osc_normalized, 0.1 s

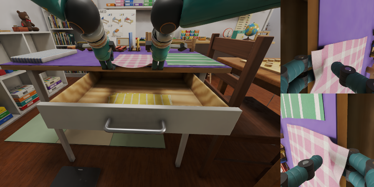R 674 -38 802, 79 0 -62, -62 -1 -79, 13, tips 0 -15 146, 12 15 148, -12 15 147. L 675 152 801, 79 2 -62, 62 1 79, 13, tips 0 14 145, 12 -16 147, -12 -16 147. Base. Head 3 29. Camera 184 5 918, 88 4 -48, 5 -100 0

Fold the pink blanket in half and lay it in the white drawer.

[0.000, 0.000, 0.000, 0.000, 0.000, 0.000, 0.90, 0.000, 0.009, 0.000, 0.000, 0.000, 0.000, 0.000, -0.008, 0.000, 0.000, 0.000, 0.000, 0.000, 0.000, 0.000, 0.86, 0.000, -0.009, 0.000, 0.000, 0.000, 0.000, 0.000, -0.028, 0.002, 0.000, 0.000, 0.000, 0.000, 0.000]
